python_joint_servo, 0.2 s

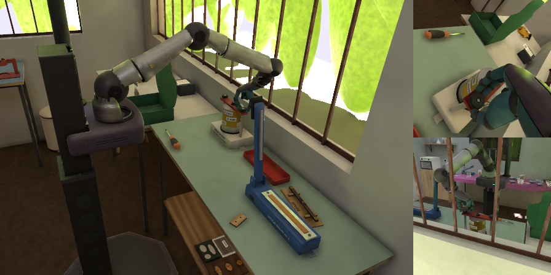R joints 0 64 -13 49 41 92 -133, 636 36 202, 1 0 -100, -45 89 0, 31, tips 15 24 124, 24 70 126, 6 70 125, -10 40 66, -22 39 60. Torso joints 774. Base. Camera -115 -1079 803, 39 77 -50, 90 -44 3
arm.servo_j([0.004, 1.120, -0.219, 0.850, 0.718, 1.597, -2.319])
arm.gripper.move(0.031)
arm.move_thumb(0.015, 0.024, 0.124)
arm.move_index(0.024, 0.070, 0.126)
arm.move_middle(0.006, 0.070, 0.125)
arm.move_ring(-0.010, 0.040, 0.066)
arm.move_little(-0.022, 0.039, 0.060)
torso.move(0.774)
base.move(0.000, 0.000, 0.000)

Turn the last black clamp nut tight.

arm.servo_j([0.003, 1.139, -0.218, 0.817, 0.701, 1.633, -2.333])
arm.move_middle(0.006, 0.071, 0.125)
arm.move_little(-0.021, 0.039, 0.060)
